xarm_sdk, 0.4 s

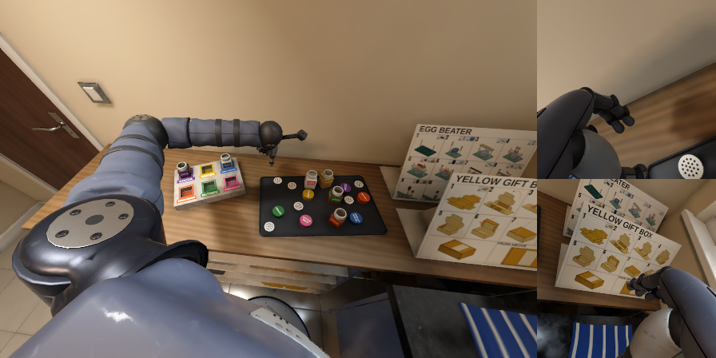R 378 -380 370, 0 0 -100, 100 0 0, 96, tips 15 -12 123, 21 106 124, 4 106 125, -13 107 122, -28 104 102. L 559 328 131, 1 0 -100, -77 -64 -1, 47, tips 15 -16 124, 24 -78 125, 6 -78 126, -10 -40 64, -21 -39 59. Base. Head 34 50. Camera 114 43 634, 53 35 -77, 55 -83 0
right.set_servo_cartesian([378.0, -380.0, 370.3, 180.0, 0.1, 90.0])
right.set_gripper_position(850)
right.move_thumb(14.9, -12.0, 123.1)
right.move_index(21.1, 105.6, 124.2)
right.move_middle(4.0, 106.3, 125.3)
right.move_ring(-12.5, 106.7, 121.6)
right.move_little(-28.2, 104.4, 102.2)
left.set_servo_cartesian([559.0, 327.9, 130.7, -179.5, -0.1, -50.3])
left.set_gripper_position(415)
left.move_thumb(15.3, -15.9, 124.3)
left.move_index(23.9, -78.0, 125.5)
left.move_middle(5.9, -77.6, 125.6)
left.move_ring(-9.8, -40.0, 64.5)
left.move_little(-21.5, -38.8, 59.5)
base.move(0.0, 0.0, 0.0)
head.move(33.5, 50.4)

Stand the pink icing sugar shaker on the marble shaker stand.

right.set_servo_cartesian([378.1, -380.4, 369.9, 180.0, 0.0, 90.0])
left.set_servo_cartesian([600.1, 214.6, 121.9, -179.5, -0.1, -50.3])
left.set_gripper_position(419)
left.move_thumb(15.4, -16.0, 124.3)
left.move_index(23.9, -78.1, 125.5)
left.move_middle(5.9, -78.4, 125.5)
left.move_ring(-9.8, -40.0, 65.8)
left.move_little(-21.2, -38.6, 59.7)
